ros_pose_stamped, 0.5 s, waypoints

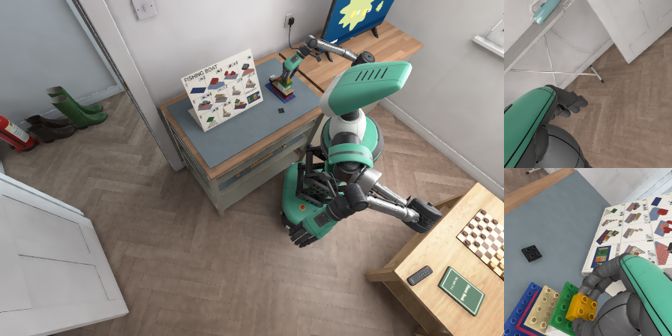R 360 -390 135, 10 0 -99, 70 71 7, 25, tips 14 26 124, 24 66 125, 6 67 125, -10 43 56, -22 41 51. L 245 500 265, 0 1 -100, -77 -64 0, 96, tips 15 12 123, 21 -106 124, 4 -106 125, -13 -107 122, -28 -104 102. Base. Camera 436 716 1054, 4 -46 -88, -99 -16 4
right_pose: {position: {x: 0.3599, y: -0.3897, z: 0.1346}, orientation: {x: 0.382, y: 0.923, z: 0.020, w: 0.047}}
right_gripper: {position: 0.0253}
right_thumb: {thumb_x: 0.0138, thumb_y: 0.0262, thumb_z: 0.1244}
right_index: {index_x: 0.0241, index_y: 0.0659, index_z: 0.1254}
right_middle: {middle_x: 0.0063, middle_y: 0.0670, middle_z: 0.1249}
right_ring: {ring_x: -0.0099, ring_y: 0.0430, ring_z: 0.0563}
right_little: {little_x: -0.0217, little_y: 0.0413, little_z: 0.0509}
left_pose: {position: {x: 0.2446, y: 0.5000, z: 0.2652}, orientation: {x: -0.905, y: 0.426, z: 0.001, w: 0.003}}
left_gripper: {position: 0.0960}
left_thumb: {thumb_x: 0.0151, thumb_y: 0.0120, thumb_z: 0.1231}
left_index: {index_x: 0.0211, index_y: -0.1057, index_z: 0.1242}
left_middle: {middle_x: 0.0040, middle_y: -0.1063, middle_z: 0.1253}
left_ring: {ring_x: -0.0125, ring_y: -0.1068, ring_z: 0.1216}
left_little: {little_x: -0.0281, little_y: -0.1044, little_z: 0.1022}
base: {forward: 0.0000, left: 0.0000, turn_left: 0.000}

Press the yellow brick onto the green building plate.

right_pose: {position: {x: 0.3674, y: -0.3897, z: 0.1323}, orientation: {x: 0.382, y: 0.923, z: 0.020, w: 0.047}}
right_gripper: {position: 0.0103}
right_thumb: {thumb_x: 0.0192, thumb_y: 0.0647, thumb_z: 0.1082}
right_index: {index_x: 0.0211, index_y: 0.0469, index_z: 0.1186}
right_middle: {middle_x: 0.0055, middle_y: 0.0487, middle_z: 0.1172}
right_ring: {ring_x: -0.0100, ring_y: 0.0432, ring_z: 0.0562}
right_little: {little_x: -0.0214, little_y: 0.0413, little_z: 0.0507}
left_pose: {position: {x: 0.2448, y: 0.4999, z: 0.2653}, orientation: {x: -0.905, y: 0.426, z: 0.001, w: 0.003}}
